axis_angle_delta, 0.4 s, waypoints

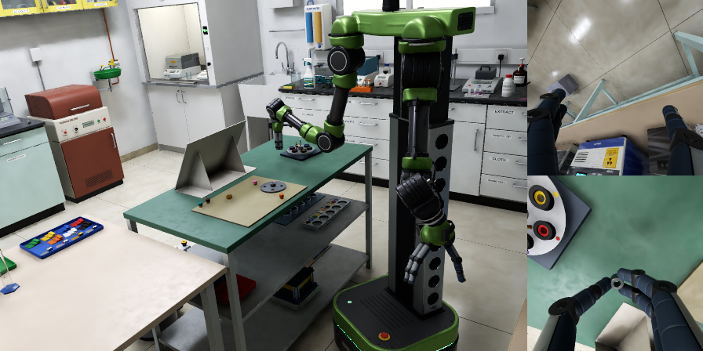R 222 -666 112, 1 0 -100, 43 90 1, 6, tips 0 -12 145, 12 11 147, -12 11 146. L 372 634 126, 25 28 -93, -95 23 -19, 126, tips 0 75 145, 12 -74 147, -12 -74 147. Base. Camera 1110 1389 848, -33 -87 -37, -92 39 -9

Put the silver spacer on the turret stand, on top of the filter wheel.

right position: -16.1 -8.8 1.9; rotation: 0.19 0.69 -0.70 0.8; gripper: 0.0; thumb: 0.0 0.9 -0.4; index: 0.0 -0.9 -0.3; middle: 0.0 -0.8 -0.3
left position: 0.0 0.0 0.0
base: 0.0 0.0 0.0
